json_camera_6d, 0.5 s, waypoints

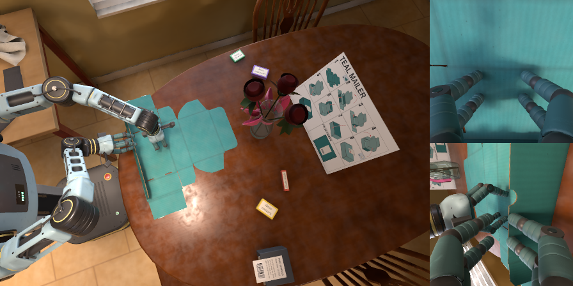R -354 -2 1021, 75 -11 65, -57 41 72, 18, tips 19 -18 131, 19 16 131, -19 15 130, -19 -18 131. L -252 -19 1104, -1 27 96, 35 90 -25, 50, tips 19 33 131, 19 -33 131, -19 -33 131, -19 33 131. Base. Camera 1825, 1 -27 -96
{"right": {"position": [-0.354, -0.002, 1.021], "rotation": [0.341, 0.908, -0.244, -0.567, 0.406, 0.717], "gripper": 0.018, "thumb": [0.019, -0.018, 0.131], "index": [0.019, 0.016, 0.131], "middle": [-0.019, 0.015, 0.130], "ring": [-0.019, -0.018, 0.131]}, "left": {"position": [-0.252, -0.019, 1.104], "rotation": [0.936, -0.335, 0.104, 0.351, 0.904, -0.245], "gripper": 0.050, "thumb": [0.019, 0.033, 0.131], "index": [0.019, -0.033, 0.131], "middle": [-0.019, -0.033, 0.131], "ring": [-0.019, 0.033, 0.131]}, "base": [0.000, 0.000, 0.000]}

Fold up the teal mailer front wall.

{"right": {"position": [-0.318, -0.007, 1.048], "rotation": [0.340, 0.909, -0.241, -0.649, 0.412, 0.640], "gripper": 0.021, "thumb": [0.019, -0.018, 0.131], "index": [0.019, 0.019, 0.132], "middle": [-0.019, 0.021, 0.132], "ring": [-0.019, -0.018, 0.131]}, "left": {"position": [-0.253, -0.016, 1.116], "rotation": [0.937, -0.333, 0.107, 0.350, 0.904, -0.247], "gripper": 0.053, "thumb": [0.019, 0.036, 0.131], "index": [0.019, -0.034, 0.131], "middle": [-0.019, -0.033, 0.132], "ring": [-0.019, 0.034, 0.131]}, "base": [0.000, 0.000, 0.000]}
